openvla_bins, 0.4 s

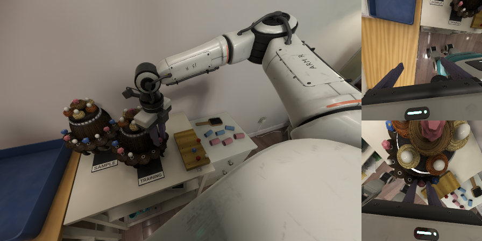R -85 75 495, 0 71 71, 49 -62 62, 30. L -333 161 -37, 0 71 71, 83 -40 39, 128. Base. Head -34 45. Camera 599, 0 -71 -71

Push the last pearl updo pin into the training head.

128 120 120 128 129 129 60 128 128 128 128 128 128 255 128 128 128 128 128
